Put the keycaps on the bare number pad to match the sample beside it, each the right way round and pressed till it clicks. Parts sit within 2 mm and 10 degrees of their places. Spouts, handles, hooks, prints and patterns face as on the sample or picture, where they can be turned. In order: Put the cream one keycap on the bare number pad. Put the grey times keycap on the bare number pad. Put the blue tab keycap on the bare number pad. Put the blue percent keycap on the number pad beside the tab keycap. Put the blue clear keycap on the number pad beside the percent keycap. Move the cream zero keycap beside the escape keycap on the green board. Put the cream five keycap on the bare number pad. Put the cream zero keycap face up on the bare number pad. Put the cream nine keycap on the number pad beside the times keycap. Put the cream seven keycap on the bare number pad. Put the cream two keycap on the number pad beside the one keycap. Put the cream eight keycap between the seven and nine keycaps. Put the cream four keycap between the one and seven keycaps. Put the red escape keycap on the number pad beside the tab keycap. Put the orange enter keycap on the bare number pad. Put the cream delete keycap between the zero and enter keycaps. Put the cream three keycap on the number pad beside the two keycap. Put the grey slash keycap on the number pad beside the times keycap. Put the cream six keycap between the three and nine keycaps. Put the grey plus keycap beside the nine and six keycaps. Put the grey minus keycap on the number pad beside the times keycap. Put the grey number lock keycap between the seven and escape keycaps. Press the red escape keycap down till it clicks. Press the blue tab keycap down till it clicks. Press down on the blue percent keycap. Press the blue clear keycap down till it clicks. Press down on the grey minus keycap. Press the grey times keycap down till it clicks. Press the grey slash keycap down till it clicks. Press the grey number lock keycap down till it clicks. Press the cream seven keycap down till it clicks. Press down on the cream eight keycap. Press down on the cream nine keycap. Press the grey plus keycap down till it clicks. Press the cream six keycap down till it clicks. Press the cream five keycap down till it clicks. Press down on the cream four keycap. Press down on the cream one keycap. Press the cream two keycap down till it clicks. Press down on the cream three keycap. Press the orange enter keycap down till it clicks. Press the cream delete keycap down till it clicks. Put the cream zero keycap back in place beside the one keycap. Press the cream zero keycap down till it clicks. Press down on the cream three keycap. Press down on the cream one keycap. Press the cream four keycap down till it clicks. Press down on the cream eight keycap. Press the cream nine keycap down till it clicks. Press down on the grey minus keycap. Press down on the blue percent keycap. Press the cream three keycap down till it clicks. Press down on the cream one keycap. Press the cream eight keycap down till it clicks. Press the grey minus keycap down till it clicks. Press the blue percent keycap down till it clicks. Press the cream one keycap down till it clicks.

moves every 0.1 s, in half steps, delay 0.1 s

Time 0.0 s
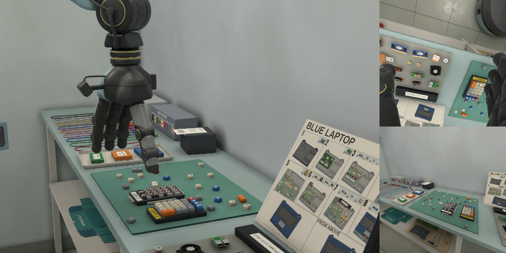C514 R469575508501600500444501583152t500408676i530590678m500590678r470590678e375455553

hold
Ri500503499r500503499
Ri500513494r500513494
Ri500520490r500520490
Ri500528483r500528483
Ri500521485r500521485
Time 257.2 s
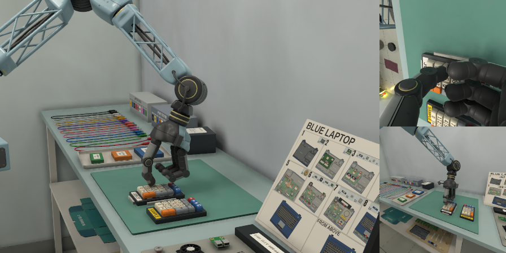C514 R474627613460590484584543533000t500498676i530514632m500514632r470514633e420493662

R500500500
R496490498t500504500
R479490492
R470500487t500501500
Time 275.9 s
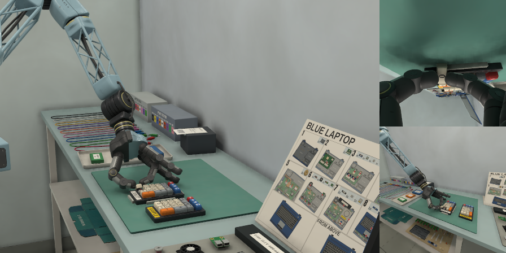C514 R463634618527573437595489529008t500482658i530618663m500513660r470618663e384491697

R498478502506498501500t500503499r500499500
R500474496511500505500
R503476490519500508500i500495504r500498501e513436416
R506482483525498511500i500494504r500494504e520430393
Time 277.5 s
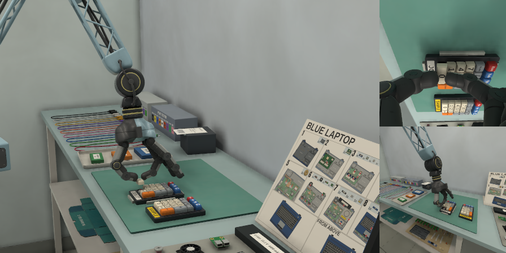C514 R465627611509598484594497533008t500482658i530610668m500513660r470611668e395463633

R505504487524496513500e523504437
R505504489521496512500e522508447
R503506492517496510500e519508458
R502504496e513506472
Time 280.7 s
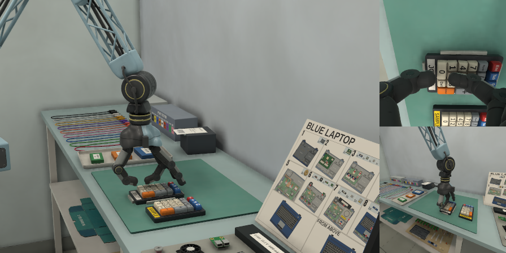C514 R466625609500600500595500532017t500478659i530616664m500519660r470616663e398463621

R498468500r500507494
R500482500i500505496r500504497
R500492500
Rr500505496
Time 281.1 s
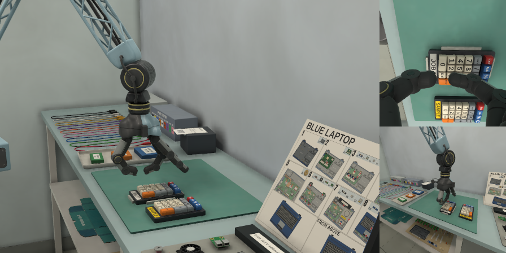C514 R466621609500600500595500532017t500478658i530624658m500519660r470621660e394461621

Rr500503497
hold
hold
Rt500504502i500495504m500499502r500495504
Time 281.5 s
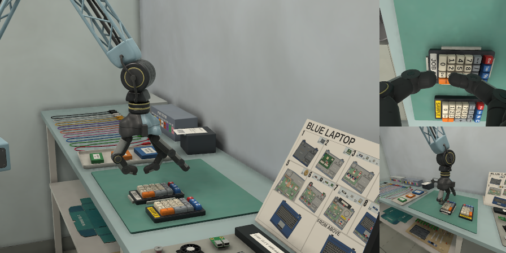C514 R466621609500600500595500532017t500479658i530625657m500519660r470624657e394461621

Rt500518508i500470521m500499513r500471520
Rt500540510i500430533m500494523r500430533
Rt500556502i500406527m500493523r500406527
Rt500554491i500416512r500416512
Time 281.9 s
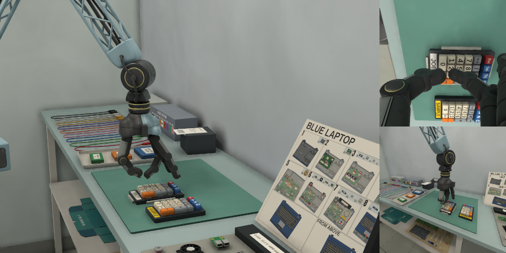C514 R466621609500600500595500532000t500507672i530564689m500522685r470564689e394462621

Rt500538487i500450501m500491504
Rt500527484i500478498m500486500
Rt500513491i500492498m500488500r500491498
Rt500507492i500490490m500472490r500486489
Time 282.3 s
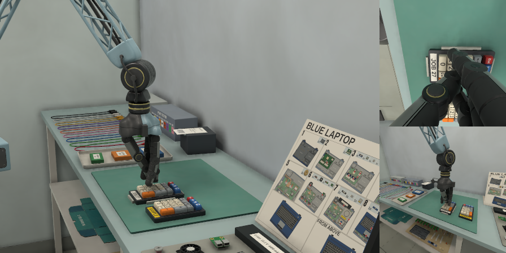C514 R466621609500600500595500532000t500525674i530514690m500541692r470513689e394462621

Rt500489500i500489471m500469470r500494471
Rt500480500i500499452m500473450r500500453
Rt500475502i500511455m500482452r500512457
Rt500476506i500515473m500482461r500513475
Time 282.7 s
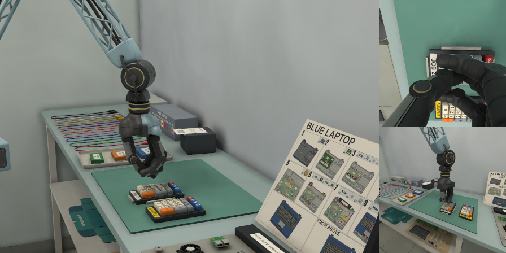C514 R466621609500600500595500532000t500514669i530504643m500531662r470505643e394461621

Rt500486504m500488476r500509491
Rt500493501i500504497m500500494r500505497
Rt500497501m500499495r500502498
R500502500500500504500t500498502m500498495
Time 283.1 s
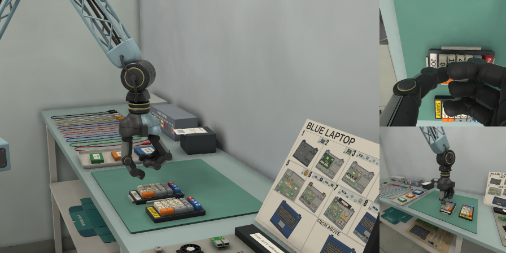C514 R466621609500600500595500532000t500499673i530514632m500518637r470514633e394461621

R500504500497500510500m500498496
R504506502492500521500m500498498
R504510502489500531500t500501501
R506514501486500538500
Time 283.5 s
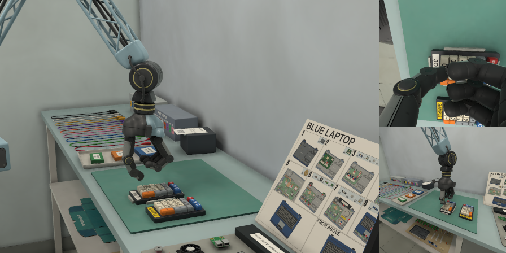C514 R466622609483598495593518532000t500498675i530514632m500516633r470514632e401466625

R506516501484500540500
R506512501488500536500t500501500
R504510502491500527500t500501500m500499499
R502506500494500517500
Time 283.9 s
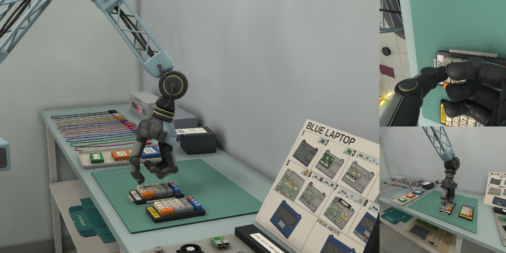C514 R466625609463592488587539530000t500499676i530514632m500515633r470514632e414476631

hold
hold
hold
hold
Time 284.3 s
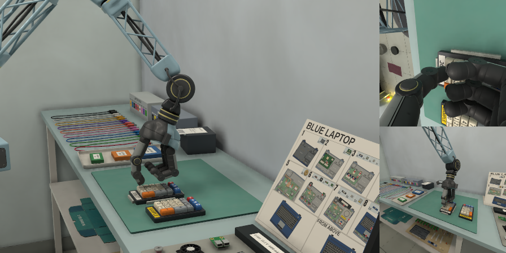C514 R466625609460591486586542529000t500499676i530514632m500515632r470514632e416478632

R500506500
R498514500
R498522500
R498524500
R498524500
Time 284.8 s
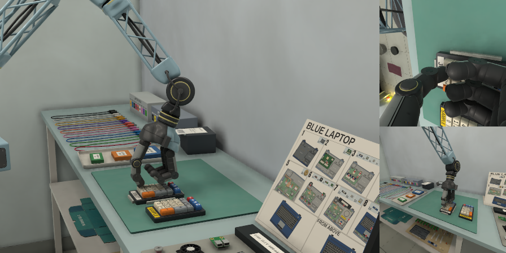C514 R466627609460591486586543529000t500499675i530514632m500515632r470514632e418479632

R498524500t500502501
hold
hold
R498508500t500504501
R500494500
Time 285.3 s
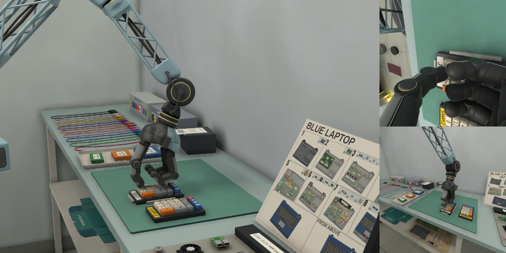C514 R466627609460590486586543529000t500499676i530514632m500515632r470514632e417479632

R502488498
R506486495
R517490488t500499500
R526496483
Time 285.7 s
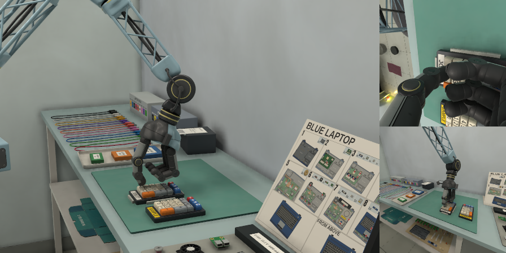C514 R469625607460591486586542529000t500501676i530514632m500515632r470514632e417479631

R528500479
R524502481
R513508488
R506514497
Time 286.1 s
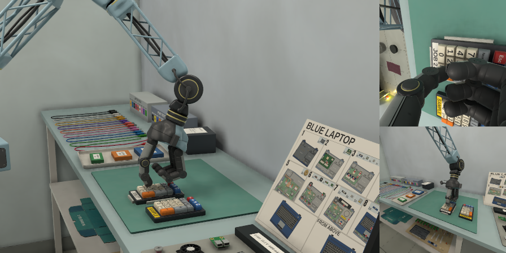C514 R473626604460591486586542529000t500500676i530514632m500515632r470514632e420481629

R500522500
R498526500
R498526500
R496526500
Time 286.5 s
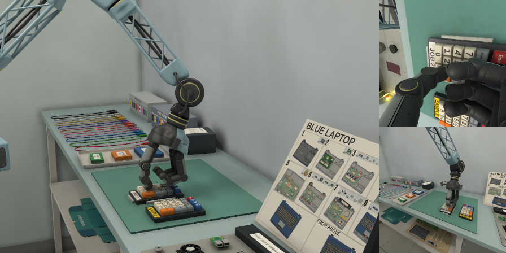C514 R473627604460591486586543529000t500498676i530514632m500515632r470514632e421482630

Rt500503499
Rt500504499
hold
Rt500505500
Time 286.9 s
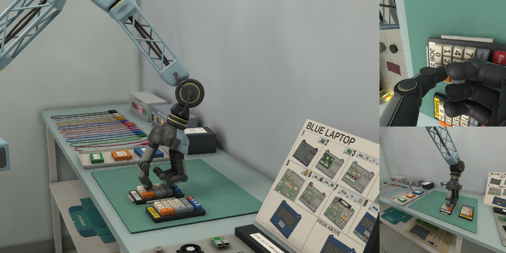C514 R472627604460590486586543529000t500496676i530514632m500515632r470514632e422483630

R498522500
R498518500
R500504500t500508498
R500490502t500509498
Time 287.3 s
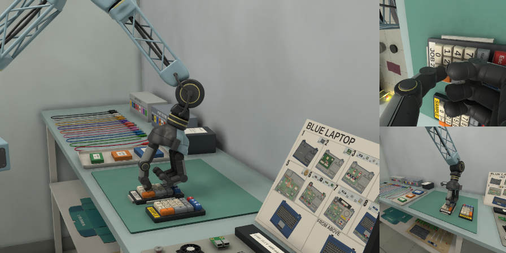C514 R473627604459590486585543529000t500497678i530514632m500515632r470514632e421483629

R500486504t500509497
R497484510t500507497
R491492523t500501499
R488496534t500497501
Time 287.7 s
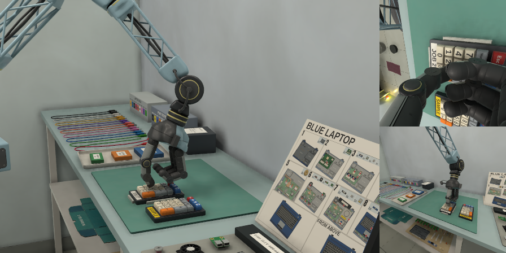C514 R471625608460591486586542529000t500504675i530514632m500515632r470514632e419480630

R486500536t500496501
R489504529t500496501
R492508519
R497514506
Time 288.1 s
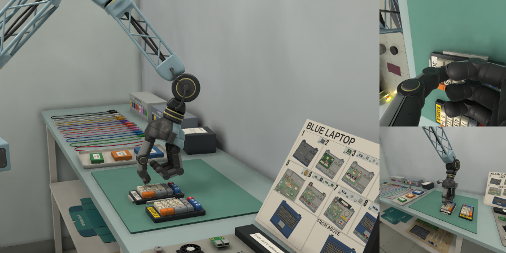C514 R470625613460591486586542529000t500501676i530514632m500515632r470514632e418480633

R500522500
R500528498
R498526500
R498524498t500503500
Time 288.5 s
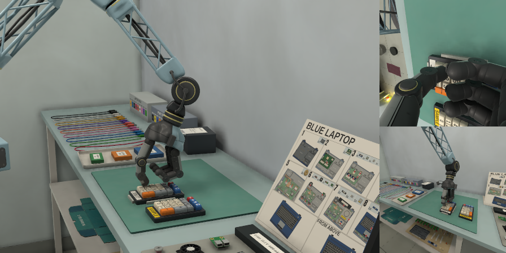C514 R470627613460591486586543529000t500497676i530514632m500515632r470514632e419481633

R496524498
Rt500505500
hold
Rt500505500
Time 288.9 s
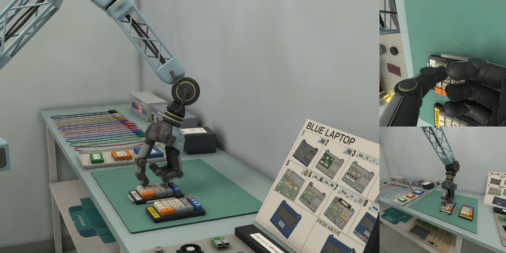C514 R469627613460590486586543529000t500498676i530514632m500515632r470514632e419481633

Rt500505499
R498522498t500506499
R500508500
R502494500t500506499
R502488500t500506499
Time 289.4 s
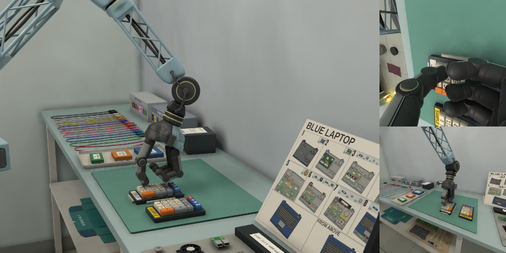C514 R470626613460590486586543529000t500501676i530514632m500515632r470514632e418480633

R504490502
R517494506t500499500
R527498511t500497500
R521506508
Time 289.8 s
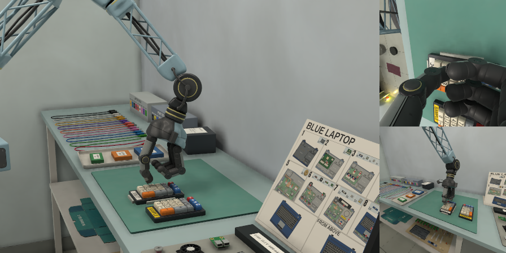C514 R473625614460591486586542529000t500502676i530514632m500515632r470514632e419481633

R508512503
R500522500
R500526498t500499500
R498526498
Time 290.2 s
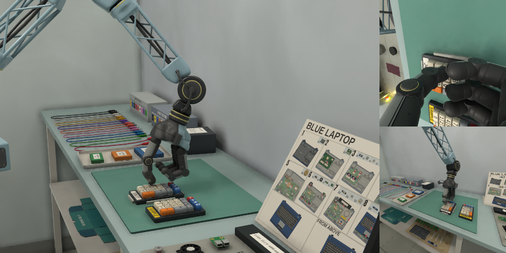C514 R474627614460591486586542529000t500498676i530514632m500515632r470514632e421483634

R496526498
Rt500503500
hold
Rt500504500
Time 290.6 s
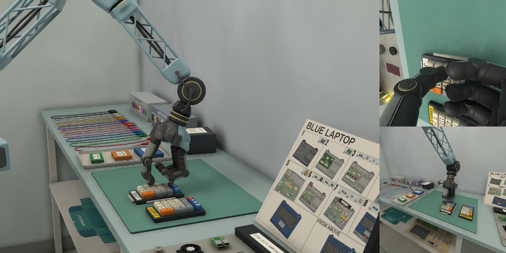C514 R474627614460590486586543529000t500497676i530514632m500515632r470514632e421483634

hold
Rt500505500
R498520498
R500506500t500506500
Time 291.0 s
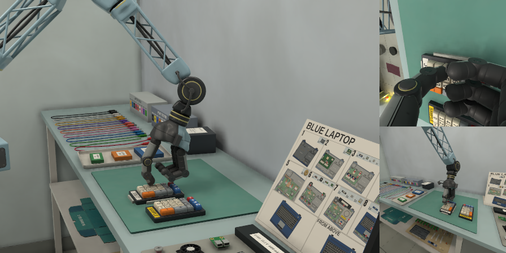C514 R474627614460590486586543529000t500498676i530514632m500515632r470514632e421483634

R502494500t500506500
R502488500
R508486497
R525492489t500499500
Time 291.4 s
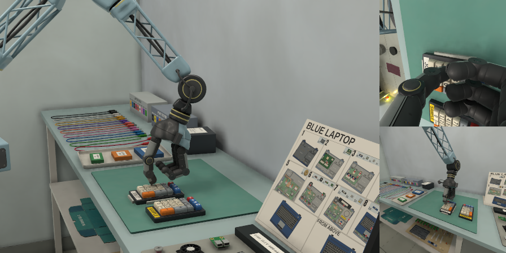C514 R475625614460591486586542529000t500503676i530514632m500515632r470514632e420482633

R536500482t500497500
R527508487
R509514495
R500522500
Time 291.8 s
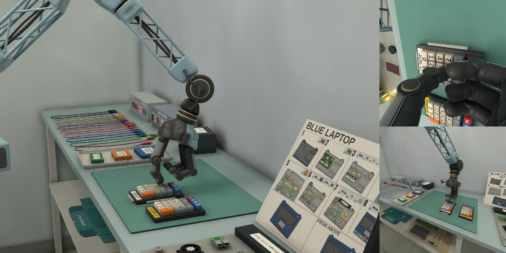C514 R479626612460591486586543529000t500501676i530514632m500515632r470514632e423485632

R498526500e511514509
R498526500
R496526500
hold
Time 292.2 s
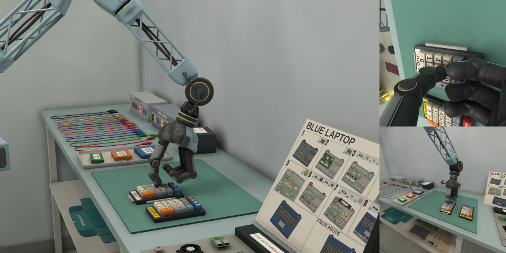C514 R479627611460590486586543529000t500496677i530514632m500515632r470514632e424486633

Rt500505499
R498522500t500506499
Rt500507499
Rt500507498
R498518500t500509498
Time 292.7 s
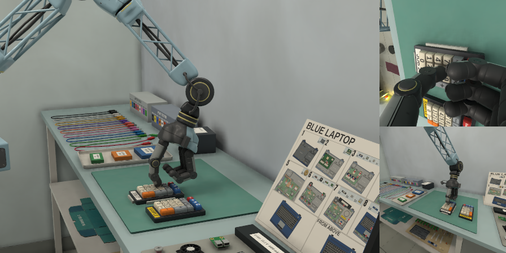C514 R479627611459590486585543529000t500496677i530514632m500515632r470514632e424486633

R500504502t500509497
R502490502t500510497
R502486500
R504486496t500508497
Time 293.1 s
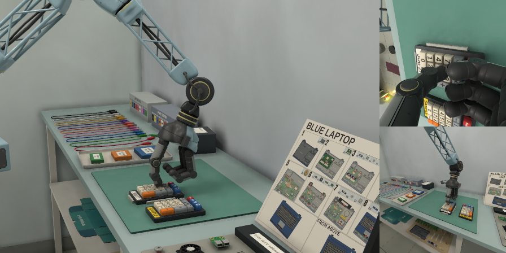C514 R480626612460590486586543529000t500502676i530514632m500515632r470514632e423485633

R506494483t500499500
R509500475t500496501
R508506479t500495501
R503512492
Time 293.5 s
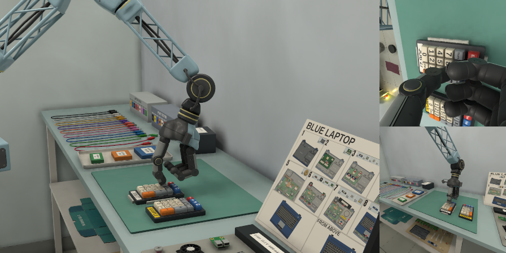C514 R481625608460591486586542529000t500503675i530514632m500515632r470514632e424485631

R498522500
R498528500
R498526500t500499501
R496526500
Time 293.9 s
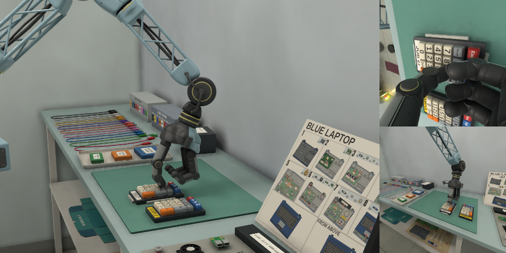C514 R481627608460591486586542529000t500499675i530514632m500515632r470514632e425487631

R494526499
Rt500501501
hold
Rt500501502
R496522500
R498508500
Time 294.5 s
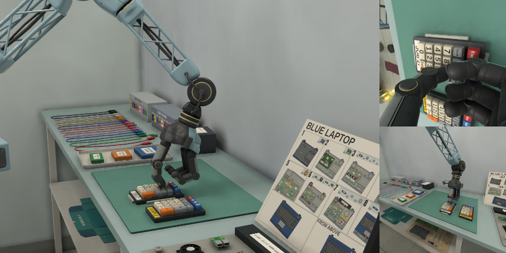C514 R481627607460591486586542529000t500500675i530514632m500515632r470514632e425487631

R500494500t500501502
R500490500t500501502
R506488497t500500501
R525492489t500500499
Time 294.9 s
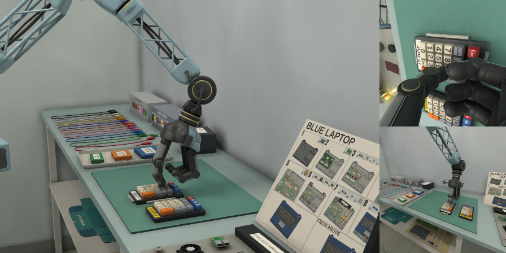C514 R482625607460591486586542529000t500501677i530514632m500515632r470514632e424486631

R536500482
R527508487t500499499
R510512497
R500520500
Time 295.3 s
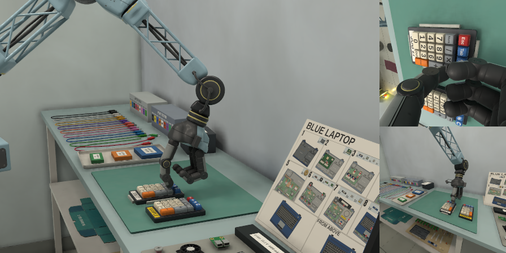C514 R487626605460591486586542529000t500500676i530514632m500515632r470514632e427489630

R498528498
R498526498
R498526500t500502500
Rt500503500
R496524498
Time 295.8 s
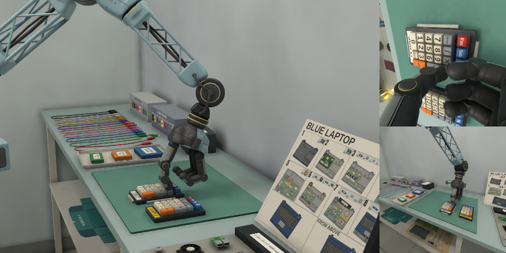C514 R487627605460590486586543529000t500497676i530514632m500515632r470514632e428490630

Rt500504500
Rt500505500
Rt500505500
R498520500t500505500
R500506500t500505500
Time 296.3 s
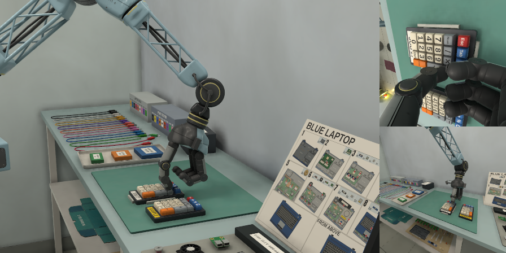C514 R487627605460590486586543529000t500499676i530514632m500515632r470514632e428490630

R500494502t500505500
R502488504t500505500
R505490511
R517494528t500499500
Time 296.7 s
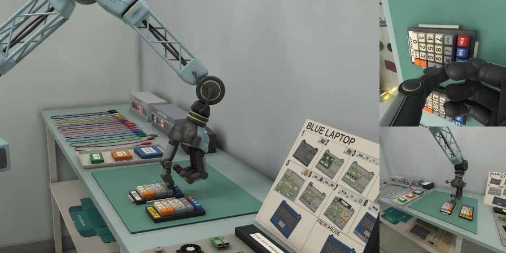C514 R487625606460591486586542529000t500503676i530514632m500515632r470514632e427489630

R525500539t500497500
R517508528
R505514509t500498500
R500522498
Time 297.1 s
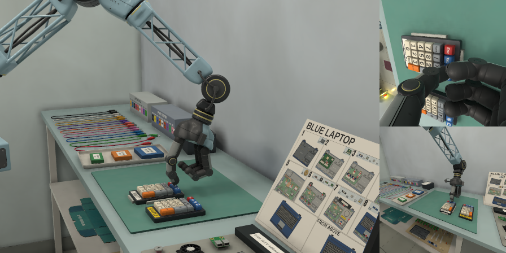C514 R491626611460591486586543529000t500501676i530514632m500515632r470514632e429491632

R498526498
R498528498
R496526498
R496526498
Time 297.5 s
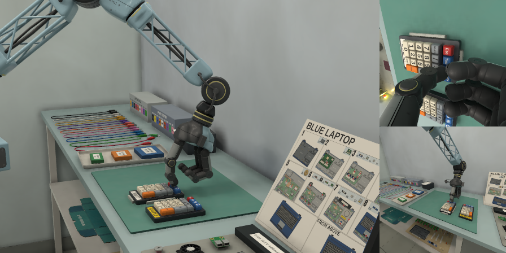C514 R491627611460591486586542529000t500497676i530514632m500515632r470514632e430492632

Rt500504499
hold
Rt500504500
Rt500505500
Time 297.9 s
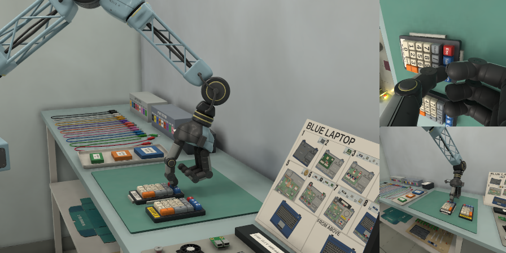C514 R490627611460590486586543529000t500498676i530514632m500515632r470514632e430492632

R498520498
R498506500t500506500
R500492500t500506499
R500486500
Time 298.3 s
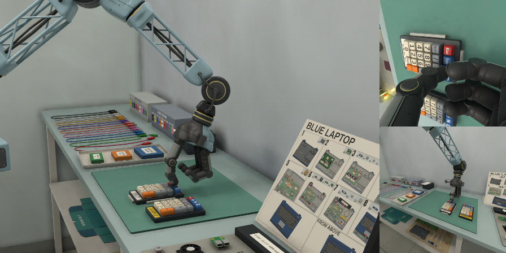C514 R491626611460590486586543529000t500501677i530514632m500515632r470514632e429491632

R500484500t500502499
R506482501t500498500
R515478504
R527464509
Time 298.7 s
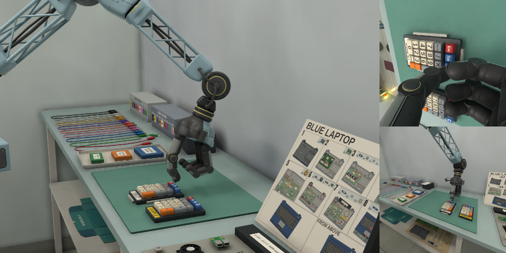C514 R493622612460591486586542529000t500501676i530514632m500515632r470514632e428490632

R540450514t500498500
R544442515t500499500
R546442515
R544444515
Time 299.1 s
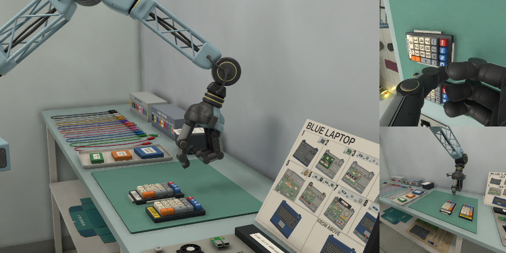C514 R501611615460591486586542529000t500500676i530514632m500515632r470514632e428491632

R540450514
R529464511
R517480506
R506492501
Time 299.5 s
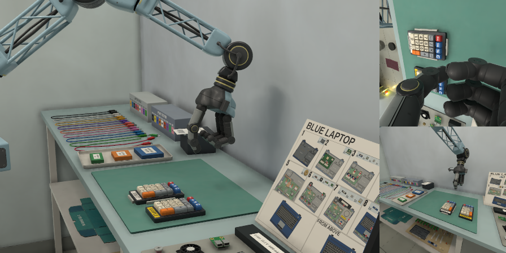C514 R507603617460591486586542529000t500500676i530514632m500515632r470514632e430492632

hold
hold
hold
R492506499
R481512494
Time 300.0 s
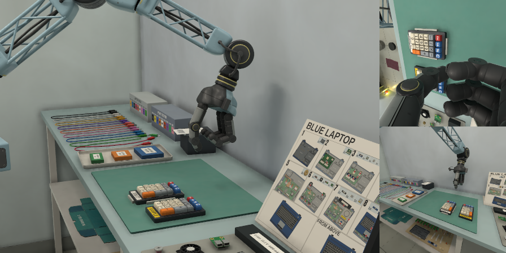C514 R507602617460591486586542529000t500500676i530514632m500515632r470514632e430492632

R462524486
R445536480
R429544474
R422548473
